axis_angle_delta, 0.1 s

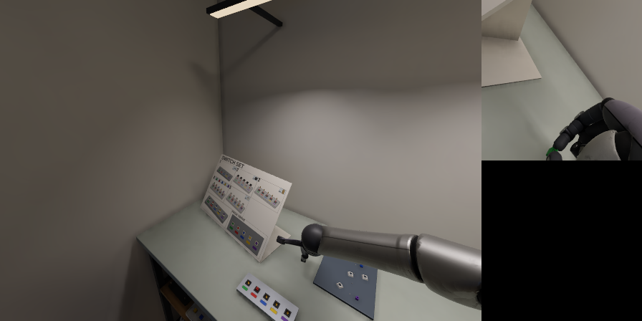R 593 -175 46, 3 5 -100, 92 -40 0, 0, tips 14 28 91, 16 44 92, 6 37 61, -8 34 54. Base. Camera 144 5 562, 93 7 -36, 7 -100 0

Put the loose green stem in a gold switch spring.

position: -2.7 5.9 0.0; rotation: 0.08 0.02 -1.00 4.5; gripper: 0.0; thumb: 0.0 0.0 -0.1; index: 0.0 -0.1 0.0; middle: 0.0 0.0 0.0; ring: 0.0 0.0 0.0
base: 0.0 0.0 0.0
